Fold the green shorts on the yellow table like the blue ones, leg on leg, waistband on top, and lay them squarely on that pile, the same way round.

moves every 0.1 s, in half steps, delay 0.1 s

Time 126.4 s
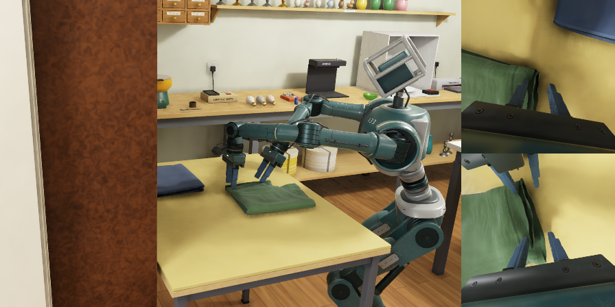C519 R536682713452585478460501592040e595621792 L508682702495600497460501592040e572618661

R492506521511500504500 L491504519509500505500
R492504521508500503500 L491504519508500503500
R492502521508500503500 L492502521508500503500
R490500522508500503500 L492500521508500503500
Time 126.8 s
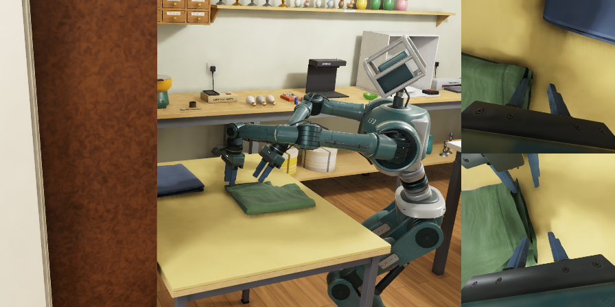C519 R534683717449585484460494591040e595620793 L506683705493600504460494592040e572619661

R491498519508500503500 L491498519508500503500
R491494519508502503500 L491496519508500503500
R491490519506502504500 L491492519508500503500
R492482517505500502500 L493486518506502504500
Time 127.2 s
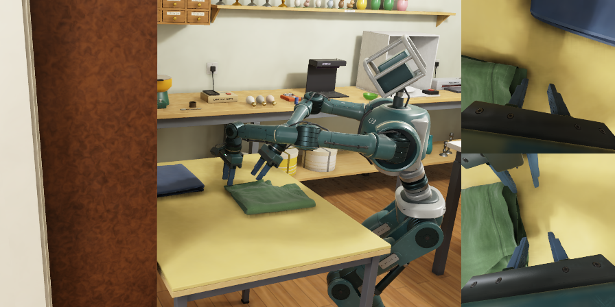C519 R532682722447584489461487591040e595618793 L505682710491599509460488591040e571620662

R495476513505498502500 L493480514503500503500
R497466508503500503500 L495470509503500503500
R499460503502500505500 L497462503502500505500
R499452498499498507500 L502454499499498507500
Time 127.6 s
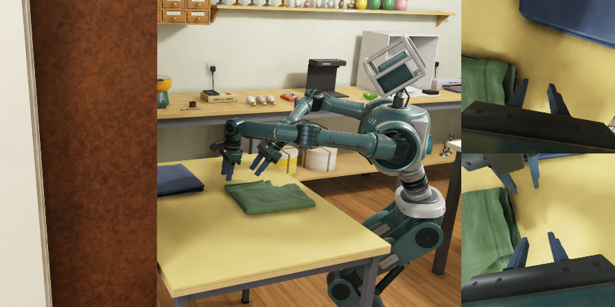C519 R531677725446583492461483591040e596615794 L503678713488599513461484591040e571619663

R502450495497498508500 L502450495497498508500
R504452494497500508500 L502452495497498508500
R504456494497498508500 L503456492497498508500e506464489
R502462495498498505500 L503462492
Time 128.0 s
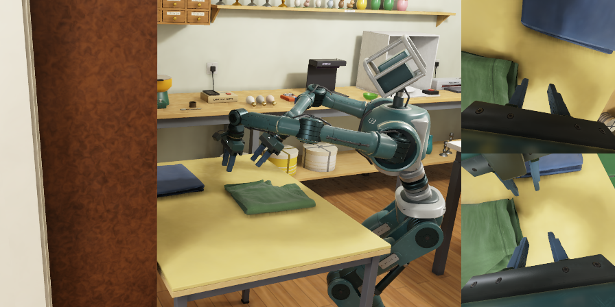C519 R531667724441580490461482590040e597610796 L503668712483598511461483590040e573613660

R502470495497500503500 L502468495497500503500
R502480495499500503500 L503478497499500503500
R501486497499500503500 L501486497499500503500
hold
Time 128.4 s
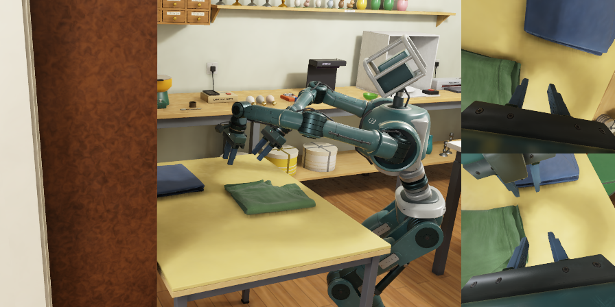C519 R532661723439578489461483590040e598607797 L504661711479597510461483591040e574608658

R500498500 L500498500
R500500500 L500500500
hold
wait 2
R502500499500502500500
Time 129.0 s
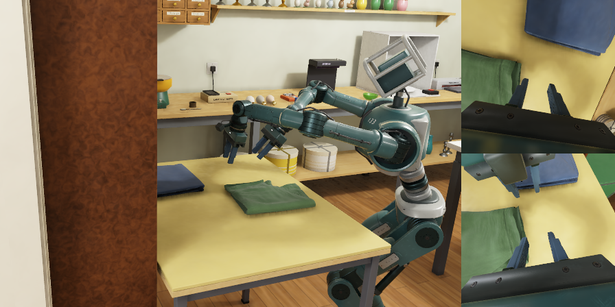C519 R532659723438578488461483591040e598606797 L504661711479597509461483591040e574607658

R506500499499504498500
R508500499499506498500 L503500501
R511502500498508496500
R511502500498510496500 L503500501500502500500
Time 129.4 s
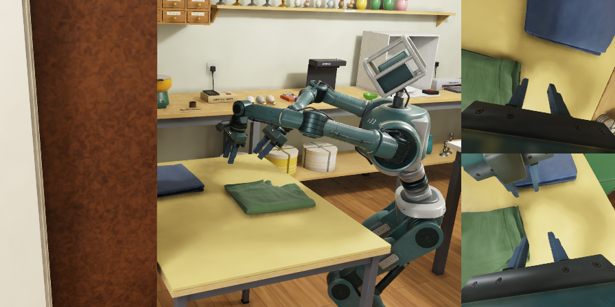C519 R533659723438578490464484592040e598606796 L504661711479597510461483591040e574607658

R513500499497512497500
R516500497497514497500 L503500501500502500500
R520502500498516495500 L503500503499502498500
R522502499497518493500 L503502503499504498500
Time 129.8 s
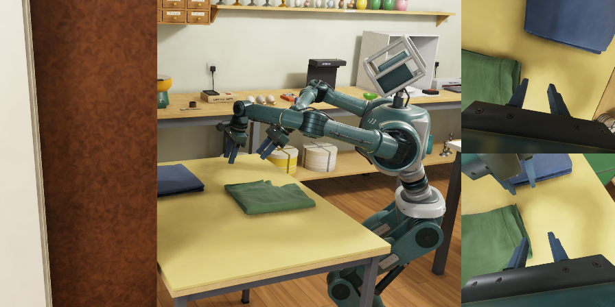C519 R536660722440580494472486595040e598605795 L505661711479597510463483591040e574607658

R522500499495520493500 L503502503
R525500498495522493503 L505502502502502499503
R527502497497524493500 L505500502502504499500
R530502498496526491500 L506502504
